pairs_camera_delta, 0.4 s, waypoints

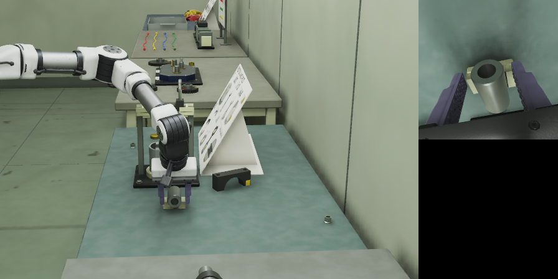R -89 153 1535, -2 79 61, -100 3 -6, 54. Base. Camera 641, 0 -95 -30

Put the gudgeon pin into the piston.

position x=+0 y=+0 z=+0 rotation rx=+0.0 ry=+0.0 rz=+0.0 grip=-40 | base forward=+0 left=+0 turn_left=+0.0
